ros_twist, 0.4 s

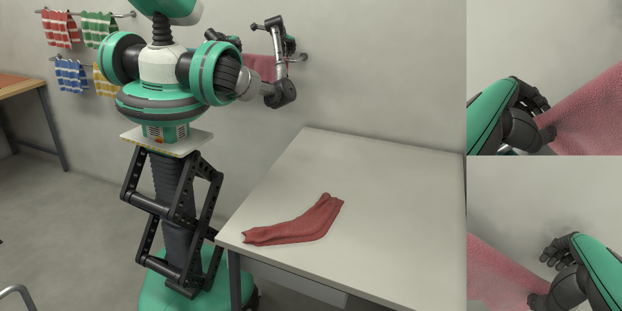R 640 -129 554, 20 1 -98, 98 7 20, 51, tips 15 12 125, 21 78 126, 4 78 125, -13 79 122, -28 81 109. L 606 91 549, 50 5 -87, -87 -6 -50, 20, tips 15 -30 124, 21 -65 126, 4 -65 125, -13 -65 123, -28 -61 109. Base. Camera -841 -812 976, 72 48 -50, 53 -85 -4

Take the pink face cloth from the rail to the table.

right_twist: {linear: {x: -0.004, y: 0.000, z: 0.001}, angular: {x: 0.00, y: 0.00, z: 0.00}}
right_gripper: {position: 0.034}
right_thumb: {thumb_x: 0.000, thumb_y: 0.011, thumb_z: 0.000}
right_index: {index_x: 0.000, index_y: 0.000, index_z: 0.000}
right_middle: {middle_x: 0.000, middle_y: 0.000, middle_z: 0.000}
right_ring: {ring_x: 0.000, ring_y: 0.000, ring_z: 0.000}
right_little: {little_x: 0.000, little_y: 0.000, little_z: 0.000}
left_twist: {linear: {x: 0.001, y: 0.000, z: 0.001}, angular: {x: 0.00, y: 0.00, z: 0.00}}
left_gripper: {position: 0.006}
left_thumb: {thumb_x: 0.000, thumb_y: 0.000, thumb_z: 0.000}
left_index: {index_x: 0.000, index_y: 0.000, index_z: 0.000}
left_middle: {middle_x: 0.000, middle_y: 0.000, middle_z: 0.000}
left_ring: {ring_x: 0.000, ring_y: 0.000, ring_z: 0.000}
left_little: {little_x: 0.000, little_y: 0.000, little_z: 0.000}
cmd_vel: {linear: {x: 0.000, y: 0.000}, angular: {z: 0.000}}
